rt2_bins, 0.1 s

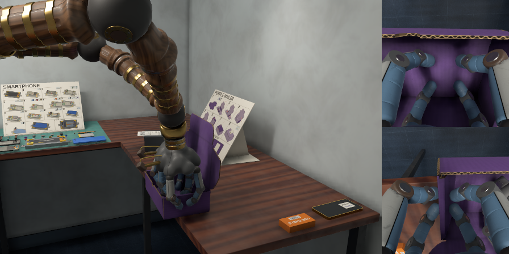R 685 -247 51, 14 2 -99, 78 62 13, 26, tips 0 -25 177, 22 1 173, 1 20 175, -22 -3 176. L 713 -109 21, 0 0 -100, -63 77 0, 56, tips 0 38 179, 38 0 179, 0 -38 179, -36 0 179. Base. Camera 259 -1126 538, 44 86 -25, 89 -45 1

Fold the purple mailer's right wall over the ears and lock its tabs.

0 128 127 126 126 128 128 241 128 128 128 127 128 127 128 127 127 129 128 127 128 128 128 128 128 128 177 128 128 128 128 128 128 128 128 128 127 129 128 128 128 128
